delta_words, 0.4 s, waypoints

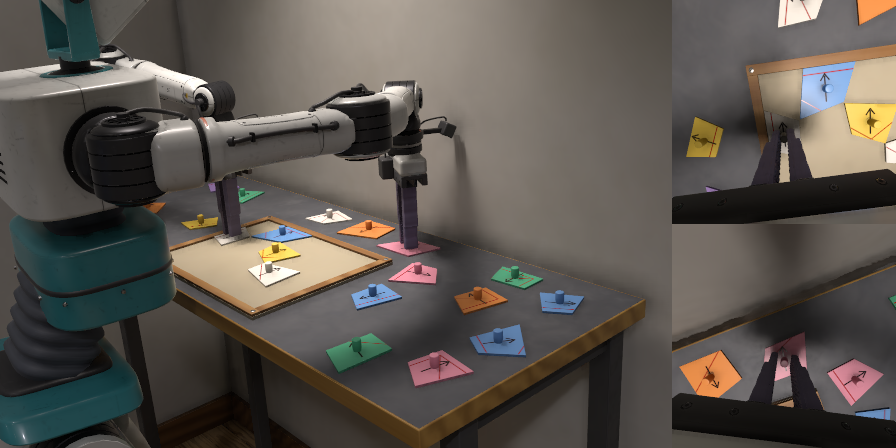R 93 497 1327, 0 100 0, 16 0 -99, 22. L -247 490 1445, 0 100 0, 63 0 -77, 11. Base. Camera 515, -3 33 95, 100 8 0

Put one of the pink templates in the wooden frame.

R up 3 close 22 L up 2 tipaway 0 open 21 B500500500
